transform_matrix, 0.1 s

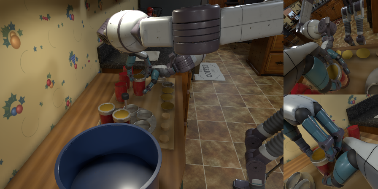R 695 257 65, 36 72 -60, 89 -45 -1, 58, tips 24 17 154, 29 96 154, 5 94 154. L 699 262 138, 0 -1 -100, 62 78 -1, 58, tips 31 -17 153, 33 -97 155, 7 -94 155. Base. Camera 312 1083 551, 36 -79 -50, -92 -40 -4
right matrix: 0.277 0.892 0.357 0.695 0.533 -0.452 0.715 0.257 0.800 -0.008 -0.600 0.065; gripper: 0.058; thumb: 0.024 0.017 0.154; index: 0.029 0.096 0.154; middle: 0.005 0.094 0.154
left matrix: -0.782 0.623 0.005 0.699 0.623 0.782 -0.012 0.262 -0.011 -0.007 -1.000 0.138; gripper: 0.058; thumb: 0.031 -0.017 0.153; index: 0.033 -0.097 0.155; middle: 0.007 -0.094 0.155
base: 0.000 0.000 0.000

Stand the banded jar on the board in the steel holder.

right matrix: 0.265 0.902 0.340 0.695 0.535 -0.431 0.727 0.257 0.802 -0.011 -0.597 0.066; gripper: 0.044; thumb: 0.024 0.020 0.154; index: 0.029 0.094 0.154; middle: 0.005 0.093 0.154
left matrix: -0.760 0.650 -0.003 0.697 0.650 0.760 -0.017 0.260 -0.009 -0.015 -1.000 0.138; gripper: 0.044; thumb: 0.017 -0.049 0.147; index: 0.033 -0.082 0.153; middle: 0.009 -0.084 0.152
